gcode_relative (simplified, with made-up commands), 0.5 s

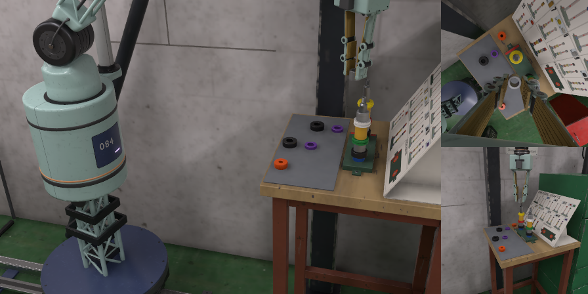R 861 245 1115, -1 -1 -100, 89 -46 0, 31. Base. Camera 1267 -1086 1653, -47 73 -49, 86 51 -5

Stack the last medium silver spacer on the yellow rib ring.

G91 G1 X19.8 Y42.3 Z-3.8 A0.0 B0.0 C0.0 S25.3
